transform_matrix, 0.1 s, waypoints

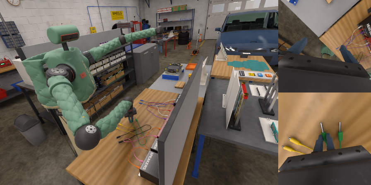R 534 -153 14, -1 0 -100, 90 44 0, 13. L 838 494 468, -1 0 -100, 18 -98 0, 110. Base. Camera 755 -1054 814, -12 86 -49, 99 8 -10
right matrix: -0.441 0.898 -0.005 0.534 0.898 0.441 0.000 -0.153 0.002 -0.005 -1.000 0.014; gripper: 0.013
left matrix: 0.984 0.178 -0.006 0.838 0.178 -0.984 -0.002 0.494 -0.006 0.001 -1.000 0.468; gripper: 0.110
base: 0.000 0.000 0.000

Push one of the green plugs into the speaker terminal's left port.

right matrix: -0.445 0.895 -0.004 0.534 0.895 0.445 0.002 -0.153 0.003 -0.003 -1.000 0.034; gripper: 0.000
left matrix: 0.985 0.173 -0.006 0.839 0.173 -0.985 -0.001 0.494 -0.006 0.000 -1.000 0.468
